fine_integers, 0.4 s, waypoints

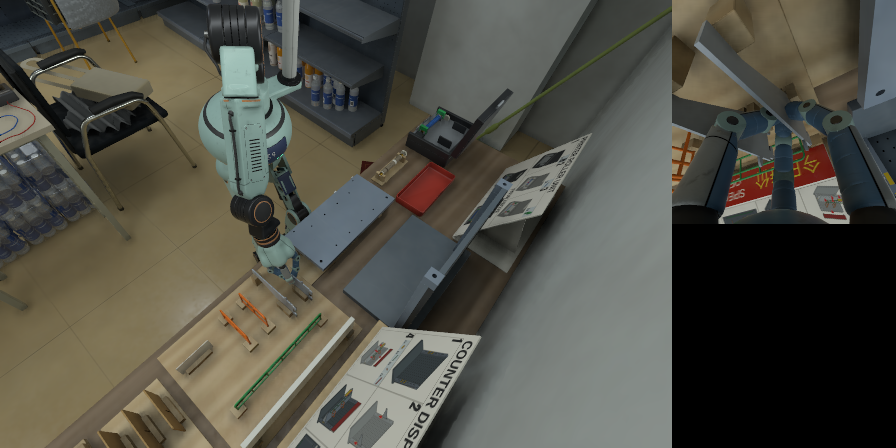R 511 -245 55, 37 8 -93, 69 65 33, 0, tips 0 -6 145, 9 4 146, -5 2 146. Base. Camera 872 -450 898, -40 41 -82, 65 75 5
51134,-24496,5518,11597,25658,3289,0,0,-617,14527,865,442,14609,-494,217,14644,0,0,0

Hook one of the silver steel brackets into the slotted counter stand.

51180,-24495,7594,11592,25661,3287,3429,0,1762,12819,-2316,-1286,11868,2730,-1533,11592,12,-26,0
